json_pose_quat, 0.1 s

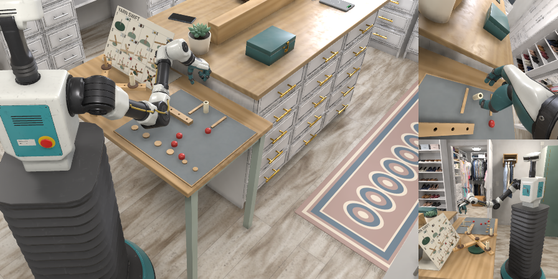R 536 -506 980, 0 0 -100, 49 -87 0, 43, tips 15 18 125, 24 76 125, 7 76 126, -10 41 66, -21 39 60. Base. Camera -1027 -443 2088, 73 -6 -69, -6 -100 2
{"arm": {"position": [0.536, -0.506, 0.980], "rotation": [0.000, -0.968, -0.252, 0.000], "gripper": 0.043, "thumb": [0.015, 0.018, 0.125], "index": [0.024, 0.076, 0.125], "middle": [0.007, 0.076, 0.126], "ring": [-0.010, 0.041, 0.066], "little": [-0.021, 0.039, 0.060]}, "base": [0.000, 0.000, 0.000]}

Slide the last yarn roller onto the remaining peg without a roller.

{"arm": {"position": [0.522, -0.531, 0.944], "rotation": [0.001, -0.973, -0.230, 0.000], "gripper": 0.042}}
